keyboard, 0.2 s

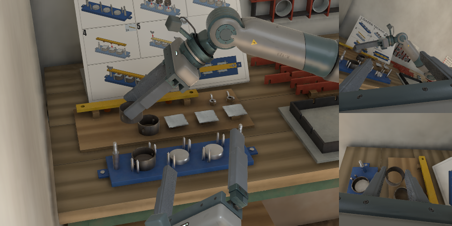R -89 642 1022, -75 66 -5, -7 -1 100, 49. L 46 550 716, 11 -14 98, 75 -64 -17, 128. Base. Camera 740, -1 54 84, 100 1 0

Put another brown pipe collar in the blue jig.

R> d36 s27 q8 x8
